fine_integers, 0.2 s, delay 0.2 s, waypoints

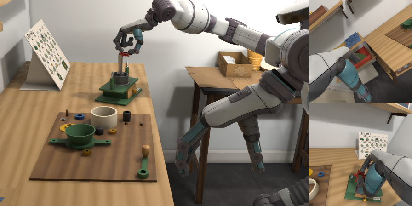R 760 -428 227, 21 27 -94, 85 -52 4, 13, tips 24 34 134, 26 79 137, 9 56 80. L 546 602 289, 0 0 -100, -100 0 0, 119, tips 21 13 152, 30 -130 154, 6 -130 154. Base. Camera 714 1248 665, -5 -93 -37, -100 4 5
75955,-42785,22678,-25822,-14612,-4882,1286,2429,3412,13392,2586,7881,13670,876,5594,7951,54616,60203,28904,22213,-22215,19,11900,2138,1350,15194,2988,-12957,15361,575,-13008,15449,0,0,0

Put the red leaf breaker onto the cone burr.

78255,-49748,24602,-24061,-16974,-5021,0,2517,4621,12871,2822,6512,13026,876,5596,7941,54618,60209,28948,22221,-22220,2,11900,2138,1350,15194,2988,-12957,15361,575,-13009,15449,2,19,3
